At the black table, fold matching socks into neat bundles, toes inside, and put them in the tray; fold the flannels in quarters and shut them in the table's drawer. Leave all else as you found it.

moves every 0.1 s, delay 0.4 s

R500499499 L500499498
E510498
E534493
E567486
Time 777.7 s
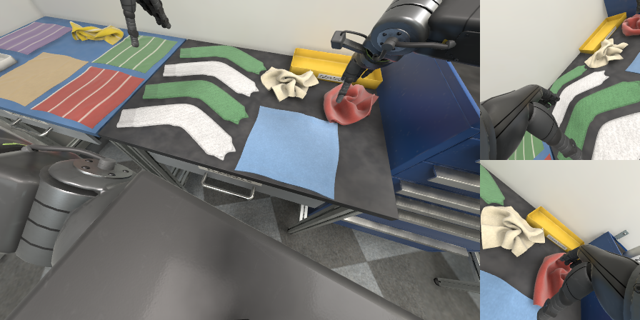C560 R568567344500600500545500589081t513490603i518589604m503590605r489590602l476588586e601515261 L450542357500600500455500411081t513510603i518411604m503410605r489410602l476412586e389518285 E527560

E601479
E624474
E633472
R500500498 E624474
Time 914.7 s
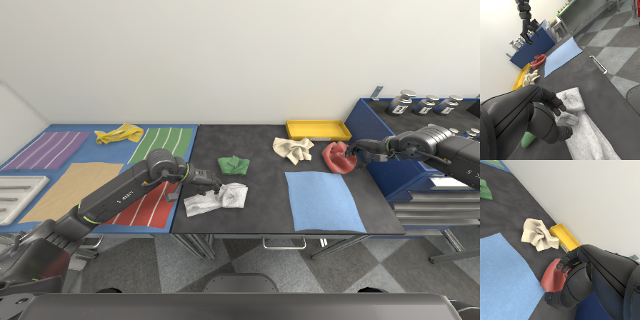C550 R602610343500600500482500598044t513511604i518567605m503568605r489568602l477570592e629551250 L470626319500600500404500471026t512480604i520441606m505441605r492466555l482467550e391594265 E500550

hold
L507501506t500503500i500497500m500497500
L516503512500501500500t500508500i500492500m500492500
L525505520t500509500i500491500m500491500
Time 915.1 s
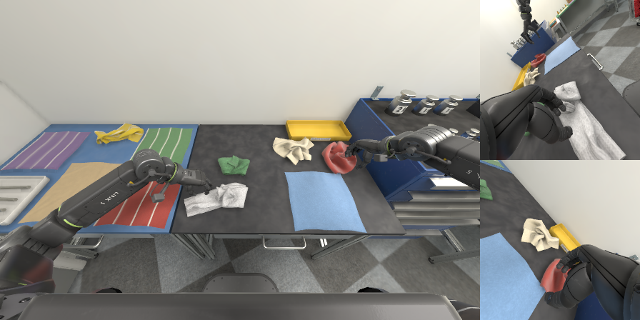C550 R602610343500600500482500598044t513511604i518567605m503568605r489568602l477570592e628551250 L465625319500600500404500472026t512480604i520441606m505441605r492466555l482467550e389592264 E500550

L530506524
L530505524500501500500
L527504521
L518502514
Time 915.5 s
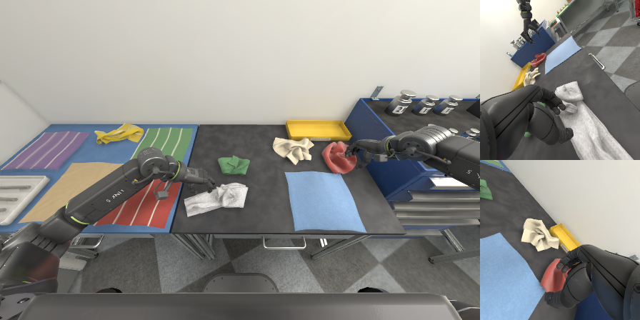C550 R602610343500600500482500598044t513511604i518567605m503568605r489568602l477570592e629551250 L469626322500600500404500472039t512486604i520435606m506435605r492466555l482467550e393595268 E500550

hold
hold
hold
hold
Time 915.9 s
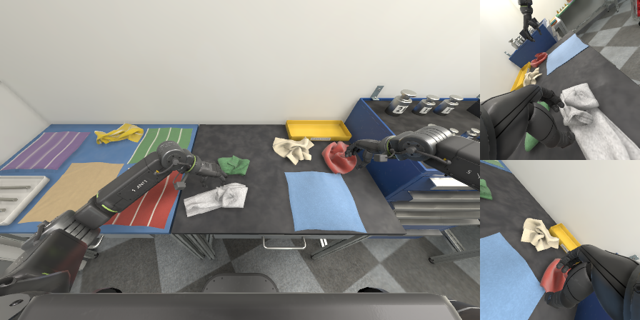C550 R602610343500600500482500598044t513511604i518567605m503568605r489568602l477570592e628551250 L478628329500600499404500473045t512489604i520432606m506432605r492466555l482467550e402598275 E500550

L501505499
L503512499
L504519499
L505522498
L505522498
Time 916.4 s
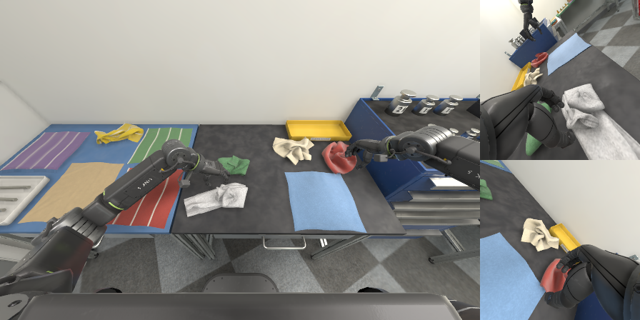C550 R602610343500600500482500598044t513511604i518567605m503568605r489568602l477570592e628551250 L478628330500600500404500473045t512489604i520432606m506432605r492466555l482467550e403599276 E500550

L505519498
L503513499
hold
hold
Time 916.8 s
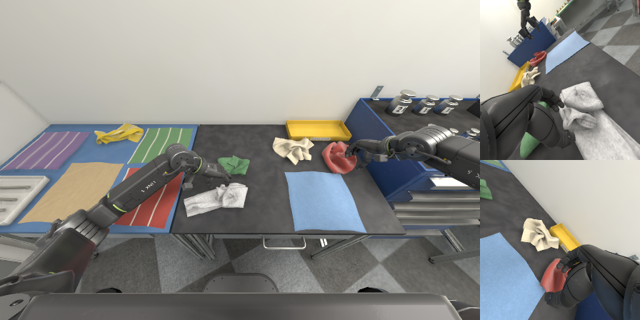C550 R602610343500600500482500598044t513511604i518567605m503568605r489568602l477570592e628551250 L480635330500600500404500473045t512489604i520432606m506432605r492466555l482467550e405601275 E500550

hold
hold
hold
Lt500494500i500505500m500505500
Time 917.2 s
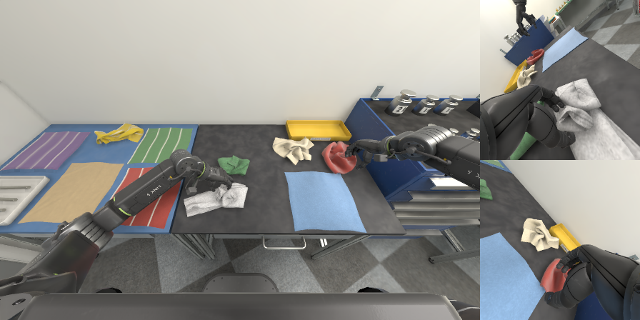C550 R602610343500600500482500598044t513511604i518567605m503568605r489568602l477570592e628551250 L481638330500600500404500473045t512489604i520432606m506432605r492466555l482467550e406602275 E500550

hold
Li500505500m500505500
Lt500496500i500506500m500505500
Lt500496500i500506500m500505500
Lt500496500i500506500m500505500
Lt500496500i500506500m500505500
